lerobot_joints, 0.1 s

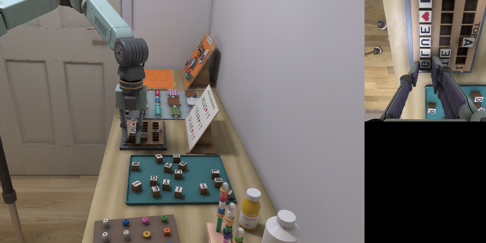R joints -85 107 105 123 83 69 -146, 586 182 41, -1 0 -100, 93 38 0, 24. Torso joints 609. Base. Camera 942 -554 493, -24 86 -44, 95 30 6
{"j1.pos": -84.9, "j2.pos": 107.0, "j3.pos": 105.2, "j4.pos": 122.9, "j5.pos": 83.2, "j6.pos": 68.7, "j7.pos": -146.5, "grip.pos": 20, "t1.pos": 609.4, "forward.pos": 0.0, "left.pos": 0.0, "turn_left.pos": 0.0}

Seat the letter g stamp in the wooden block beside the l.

{"j1.pos": -85.1, "j2.pos": 107.3, "j3.pos": 104.6, "j4.pos": 123.0, "j5.pos": 82.6, "j6.pos": 69.0, "j7.pos": -146.3, "grip.pos": 27, "t1.pos": 609.5, "forward.pos": -0.1, "left.pos": -0.1, "turn_left.pos": 0.0}
